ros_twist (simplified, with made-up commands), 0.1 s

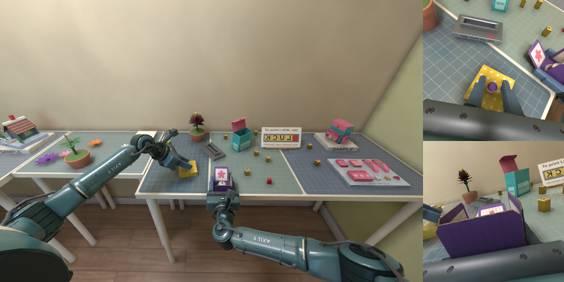R 548 110 720, 96 27 -1, 27 -96 0, 66. L 570 262 749, 49 -49 -72, -71 -70 0, 30. Base. Camera 114 25 1203, 80 23 -56, 28 -96 0

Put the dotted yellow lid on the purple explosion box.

right_twist: {linear: {x: 0.000, y: 0.000, z: 0.000}, angular: {x: 0.00, y: 0.00, z: 0.00}}
right_gripper: {position: 0.064}
left_twist: {linear: {x: 0.000, y: 0.004, z: 0.000}, angular: {x: 0.00, y: 0.00, z: 0.00}}
left_gripper: {position: 0.013}
cmd_vel: {linear: {x: 0.000, y: 0.000}, angular: {z: 0.00}}
